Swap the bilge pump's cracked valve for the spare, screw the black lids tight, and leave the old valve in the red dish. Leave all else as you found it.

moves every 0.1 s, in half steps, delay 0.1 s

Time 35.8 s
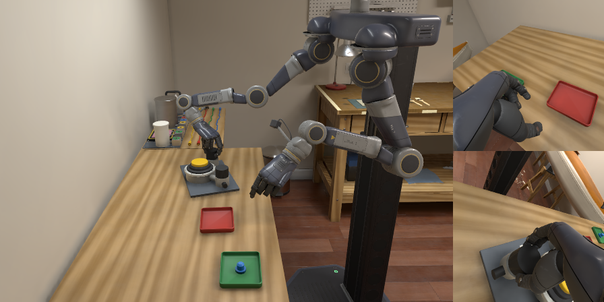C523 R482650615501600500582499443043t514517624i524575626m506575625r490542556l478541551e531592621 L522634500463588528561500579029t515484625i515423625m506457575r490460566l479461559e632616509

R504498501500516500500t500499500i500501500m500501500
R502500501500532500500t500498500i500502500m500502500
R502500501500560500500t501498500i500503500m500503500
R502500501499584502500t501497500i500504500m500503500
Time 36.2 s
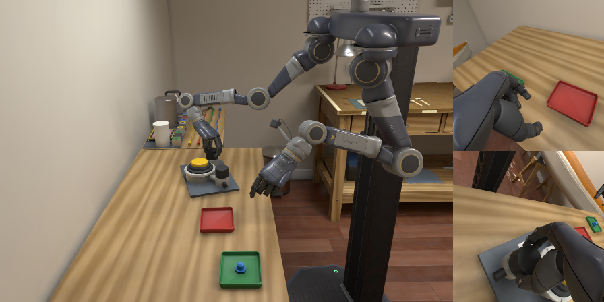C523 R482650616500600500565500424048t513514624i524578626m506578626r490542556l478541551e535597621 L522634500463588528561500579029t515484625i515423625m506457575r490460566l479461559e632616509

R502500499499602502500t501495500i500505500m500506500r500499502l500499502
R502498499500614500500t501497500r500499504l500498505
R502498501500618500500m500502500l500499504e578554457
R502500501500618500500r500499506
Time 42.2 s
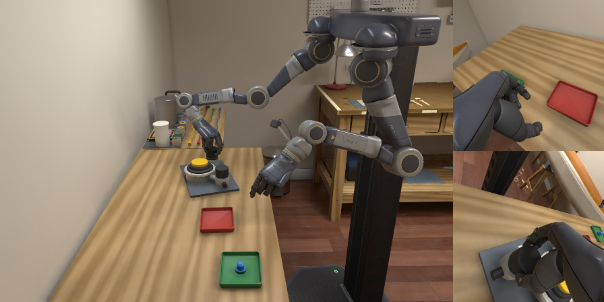C523 R482648615500600500581500442043t514517624i524575625m506575625r490543556l478542551e532593622 L522634500463588528561500579029t515484625i515423625m506457575r490460566l479461559e632616509

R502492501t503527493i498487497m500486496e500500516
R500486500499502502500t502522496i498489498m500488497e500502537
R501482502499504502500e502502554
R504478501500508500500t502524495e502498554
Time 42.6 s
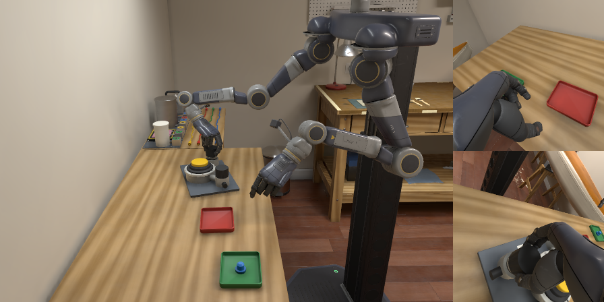C523 R481646615499600501581501441043t514517624i524575625m506574626r490543556l478542551e533594629 L522634500463588528561500579029t515484625i515423625m506457575r490460566l479461559e632616509

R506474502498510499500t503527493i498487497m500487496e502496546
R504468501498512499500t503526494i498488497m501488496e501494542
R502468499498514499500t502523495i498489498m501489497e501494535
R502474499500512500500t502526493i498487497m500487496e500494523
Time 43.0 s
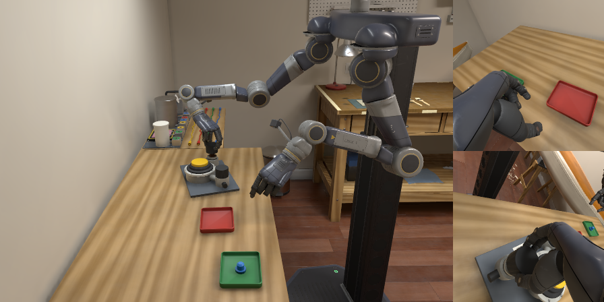C523 R482640615500600500575500434043t515517624i524575625m506574626r490543556l478542551e534593638 L522634500463589528561500579029t515484625i515423625m506457575r490460566l479461559e632616509

R504484501t502530492i498485497m500486495e499496512
R504494501498502499500t503532491i498484497m500484495
R502498501
hold
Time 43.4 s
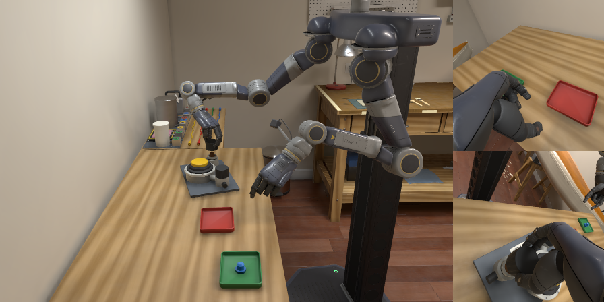C523 R482638615500600500573500432042t515517624i525575625m506574625r490543556l478542551e534593640 L522634500463588528561500579029t515484625i515423625m506457575r490460566l479461559e632616509

R502498499t502525494i497487497m500488496
R501498502500504500500t502523495i497488498m500489497 L501500504502502501500
R500498508499510504500 L498500516
R500498516496518507500 L492500531500504500500
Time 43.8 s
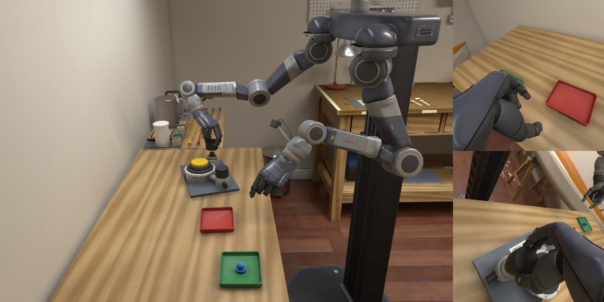C523 R482638616499600499570500429043t515517624i524575626m506574626r490543556l478542551e535594641 L522634501463588529561499579029t515484625i515423625m506457575r490460566l479461559e632617509

R497496526494528509500 L486500550499508502500
R494496538489540511500 L479500569499512502500
R491496547488550515500 L474500586500514500500
R490496551487554517500 L470502594502516501500
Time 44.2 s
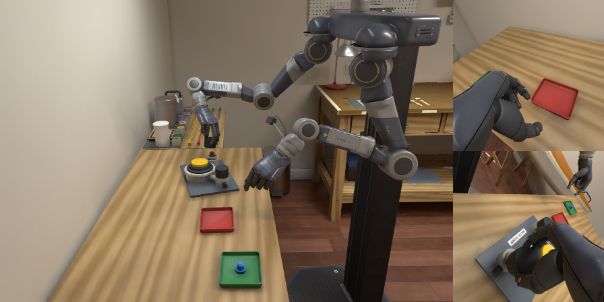C523 R480637623489599494547500412043t515517624i524575626m506574626r490543556l478542551e543601646 L517634516465588532568500574029t515484625i515423625m506457575r490460566l479461559e627618510

R490496551487556519500t501526494i498486497m501487496 L470504595502516501500
R491496549485558519500t501524494i498487497m501488496 L472502596500516500500
R491496549485558517500t501528493i498486497m501487496 L472502596500516500500
R491496549487558517500t502531492i498484497m500485496 L470502595502516501500
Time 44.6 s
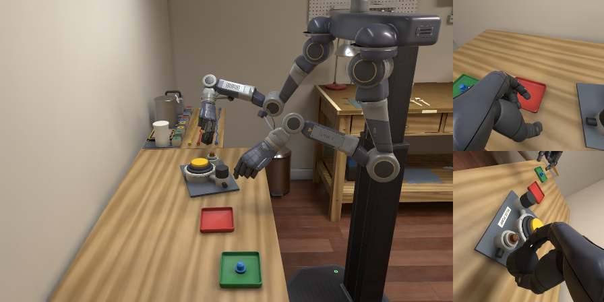C523 R476636635473596491506492400043t514517624i524575625m506574626r490543556l478542551e555609647 L511635537469588536576500565029t515484625i515423625m506457575r490460566l479461559e616621514

R491496549487558517500t502532491m500485495 L470502595501516502500
R492496545487554517500t503532491i498484496 L470502595501516502500
R494496538489546516500t503530492i498485496 L469502597502516501500
R495496528492536512500t502526494i498487497m500487496 L470500595502516501500
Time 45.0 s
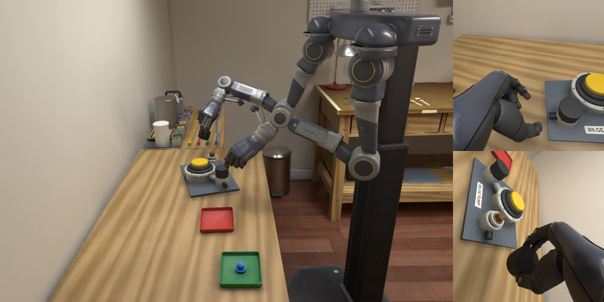C523 R474636644460591495471482406042t514517624i524575625m506574626r490543556l478542551e563615644 L504636556473587540583500556029t515484625i515423625m506457575r490460566l479461559e609622520

R497498518494524507500t502523495i498489498m500489497 L470500595502516501500
R499498510497512503500 L470502594502514501500e459492553
R501498502499504502500 L470502594501516502500
R502498499 L472502596501516502500
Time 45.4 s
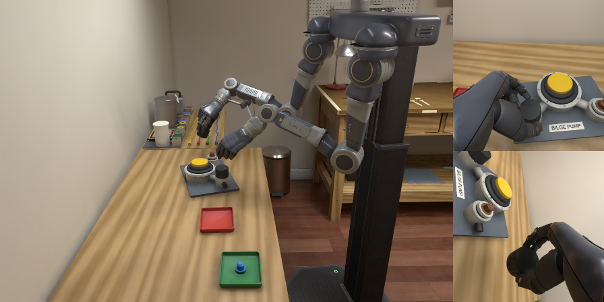C523 R473636648455589499457477412043t514517624i524575625m506574626r490543556l478542551e568617641 L497636581478587544590500545029t515484625i515423625m506457575r490460566l479461559e596621534

L470504594500514500500
L470506594500512500500
Rt503526494i498487497m501487496 L473510592501508502500
Rt503529493i498485497m501486496 L474514586501506502500
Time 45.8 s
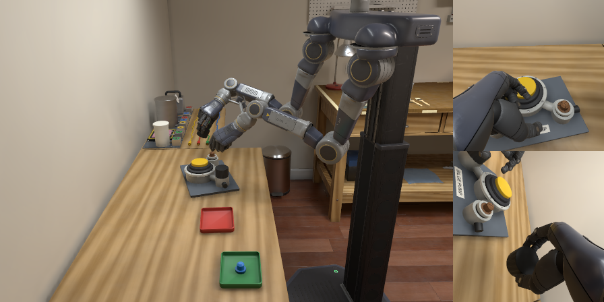C523 R473636648455589499458477412043t514517624i524575625m506574626r490543556l478542551e568617641 L490638602482587546593500536029t515484625i515423625m506457575r490460566l479461559e587616545

Rt503532491i497484496m500484495 L478516573
Rt503530492i497485497m500486495 L485514556l500500501
Rt502523495i498489498m500489497 L492510537
Rt502525495i498488498m500488497 L497504520
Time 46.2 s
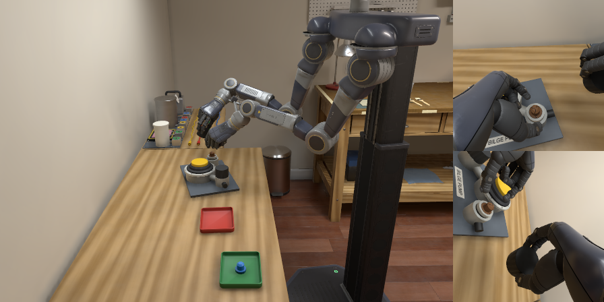C523 R473636648455589499458477412043t515517624i524575625m506574625r490543556l478542551e568617641 L486641615483587546594500535029t515484625i515423625m506457575r490460566l479461560e582612551

Rt502524495m500489497 L498500506
Rt502523495i498488498
hold
L503500497
Rt502526494i498486497m500487496
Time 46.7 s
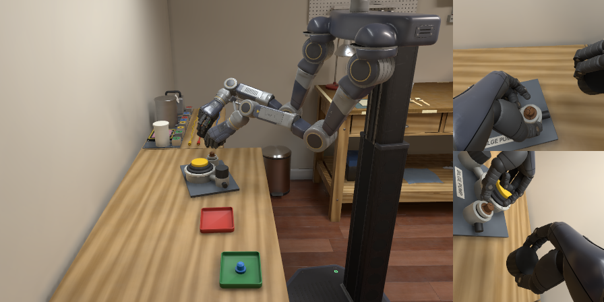C523 R473636648455589499458477412043t515517624i524575625m506575626r490543556l478542551e569617641 L485642616482587547594500535029t515483625i515423625m506457575r490460566l479461560e581611553

Rt502529493i498485497m500486496
Rt503532491i498483496m500484495 L504498495
hold
Rt502523495i498488498m501489497 L504500495
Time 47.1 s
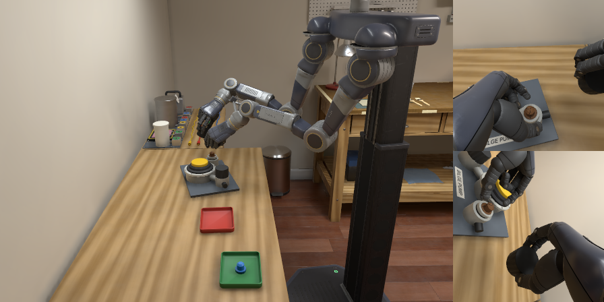C523 R473636648455589499458477412042t515517624i524575625m506574626r490543556l478542551e568617641 L485642616482587547594500535029t515483625i515423625m506457575r490460566l479461560e581611552

hold
hold
L495504496t500497499i500501500
L489514495t500494499i500504500
